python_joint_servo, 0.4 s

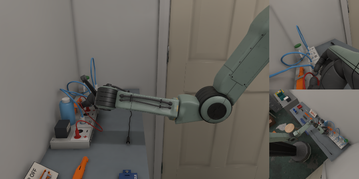R joints -31 23 77 -59 -76 139, 747 172 65, 82 7 -56, 8 -100 0, 7, tips 22 37 129, 24 75 130, 8 53 89, -14 48 80. Torso joints 655. Base. Camera 105 768 467, 51 -77 -37, -84 -55 0
arm.servo_j([-0.546, 0.397, 1.340, -1.034, -1.324, 2.432])
arm.gripper.move(0.007)
arm.move_thumb(0.022, 0.037, 0.129)
arm.move_index(0.024, 0.075, 0.130)
arm.move_middle(0.008, 0.053, 0.089)
arm.move_ring(-0.014, 0.048, 0.080)
torso.move(0.655)
base.move(0.000, 0.000, 0.000)

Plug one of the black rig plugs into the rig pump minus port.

arm.servo_j([-0.579, 0.294, 1.547, -1.026, -1.405, 2.358])
arm.gripper.move(0.010)
arm.move_thumb(0.022, 0.036, 0.129)
arm.move_index(0.023, 0.077, 0.130)
